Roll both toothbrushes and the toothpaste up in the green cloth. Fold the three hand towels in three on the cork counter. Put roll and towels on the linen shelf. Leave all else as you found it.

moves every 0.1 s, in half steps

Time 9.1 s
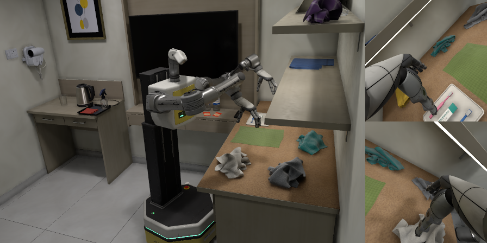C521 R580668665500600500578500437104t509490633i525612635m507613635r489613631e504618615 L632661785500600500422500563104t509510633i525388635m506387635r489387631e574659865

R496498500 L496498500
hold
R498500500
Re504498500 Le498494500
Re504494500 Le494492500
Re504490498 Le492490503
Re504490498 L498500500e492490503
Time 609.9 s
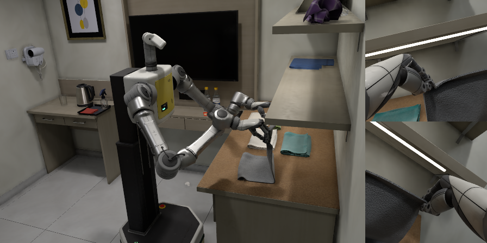C521 R588662594559580486574440471000t517541635i526553635m510557638r489552632e472670561 L611662647538573443418555516000t517460635i526447635m508445637r489449632e543683752

R537524485t505536483 L537524485500498494500t505464484
R539522483498500494500t505536483 L539524485500498494500t505464483i493519491e503500482
R541520483t505536483 L541522485500498494500t505464483e504498480
R543520483500502494500t505536483 L541520483500498494500t505464483e504498476
R543516483500502494500t505536483 L543518483500498494500t505464483e504498472
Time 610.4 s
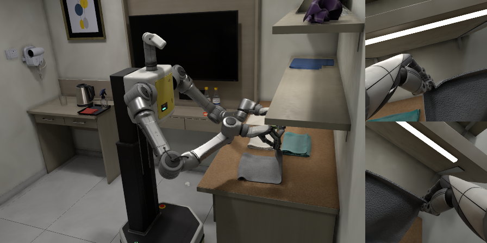C521 R599669589562577485572437471000t517541635i526553635m510557638r489552632e475672564 L622668643542571444421559515000t517460635i527447635m508445637r489449632e543684747

R543516483497500492500t505536483 L543516483500498494500t505464483e506498469
R543514481497500492500t505536483 L543514483500498494500t505464483e506498467
R543514483497500492500t505536483 L541516483499496492500t505464483e503500464
R543512483497500492500t505536483 L543514483497496492500t505464483
R543512483497500492500t505536483 L543512483497496492500t505464483
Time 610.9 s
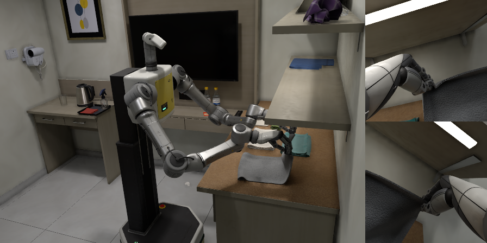C521 R611673584566573483568432473000t517541635i526553635m510557638r489552632e480673569 L633673638547568444424564513000t517460635i527447635m508445637r489449632e544683739

R545512481499500492500t505536483e530500524 L543512483499498492500t505464483
R545510481499502492500t505536483e532498524 L543512483499498492500t505464483
R547508480497502492500t505536483 L545510483499496490500t505464483
R547510480497500492500t505536483 L547512480499496490500t505464483
R551510478497500490500t505536483 L551512480499496490500t505464483
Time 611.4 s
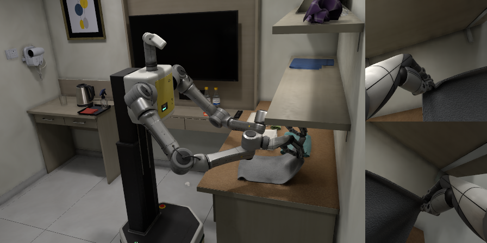C521 R622677580570569482564428473000t517541635i526553635m510557638r489552632e487673575 L644676633553565445428568511000t517460635i527447635m508445637r489449632e544682727

R553508478497500490500t505536483 L553510480499498492500t505464483
R545508483t505536483 L543510483502498494500t505464483
R531504488500500496500t505536483 L529504488502498494500t505464483
Rt505536483 L512500495t505464483
R500496500t505536483 Lt505464483
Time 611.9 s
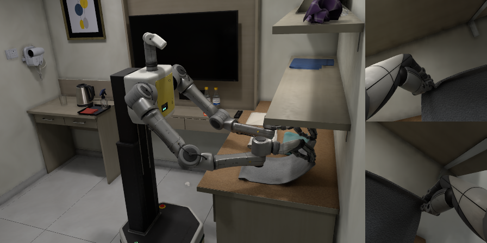C521 R634680575573565481561425474000t517541635i526553635m510557638r489552632e494673583 L656679628557562446432572511000t517460635i527447635m508445637r489449632e544679713

Rt505536483 Lt505464483
Rt505536483 Lt505464483
R498496500t505536483 Lt505464483
Rt505536483 Lt505464483
R498494500t505536483 L498494504t505464483
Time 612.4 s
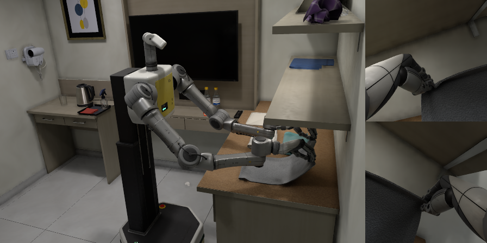C521 R634679575573565481560424474000t517542635i526553635m510557638r489552632e494673583 L656679628558562446432573510000t517460635i527447635m508445637r489449632e544679713

R498494500t505536483e508492499 Lt505464483
Rt505536483e506492500 Lt505464483
Rt505536483 Lt505464483
Rt505536483 Lt505464483
Rt505536483 Lt505464483
Rt505536483 Lt505464483
Rt505536483 Lt505464483
Rt505536483 Lt505464483
R496500500t505536483 L496500504t505464483
R494508502500500502500t505536483 L494508504500500502500t505464483
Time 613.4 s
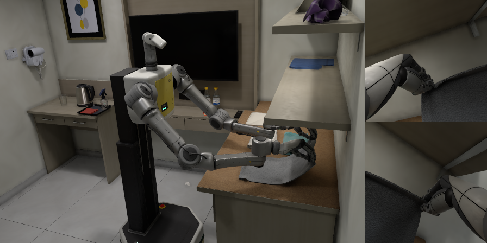C521 R634679575573565481560424474000t517542635i526553635m510557638r489552632e495672583 L656679628558562446432573510000t517460635i527447635m508445637r489449632e544679713

R492520503500500504500t505536483 L492520507502502504500t505464483
R488534505502500506500t505536483 L490532507504502506500t505464483e507500514
R486544507503500510500t505536483 L487542509505504508500t505464483e505502518
R484544507503500512500t505536483 L485542509505504510500t505464483
R481534507503498512500t505536483 L481536509505504510500t505464483
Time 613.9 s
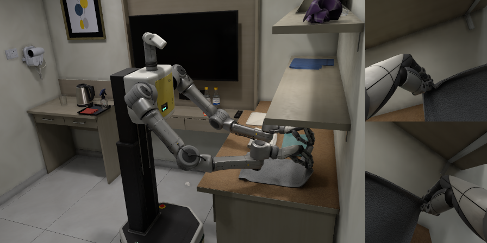C521 R632688576570569482564428473000t517541635i526553635m510557638r489552632e493674583 L654687629553566447429569514000t517460635i527447635m508445637r489449632e544680717

R475526510505498510500t505536483 L477526512505504510500t505464483
R471516512505500510500t505536483 L473518514507504510500t505464483
R465512515503500512500t505536483 L467512516507504510500t505464483
R463510515503498512500t505536483e482494471 L463510517505504512500t505464483
R461510515503498512500t505536483 L461510517505504512500t505464483
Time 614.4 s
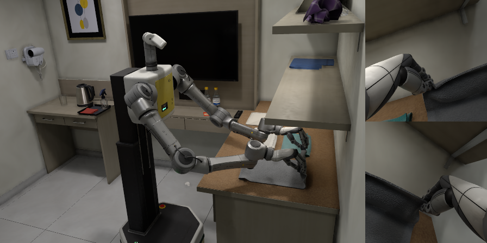C521 R624695579562577485572437471000t517541635i526553635m510557638r489552632e488675578 L646694633545573448423561519000t517460635i527448635m508445637r489449632e546681729

R461512515503500512500t505536483 L461512517507504510500t505464483
R461514515505500512500t505536483 L463514515507504510500t505464483
R463514515505498510500t505536483 L463514515505504510500t505464483
R465514515503498510500t505536483 L465516515505502510500t505464483
R467516515503500510500t505536483 L465518515505502508500t505464483
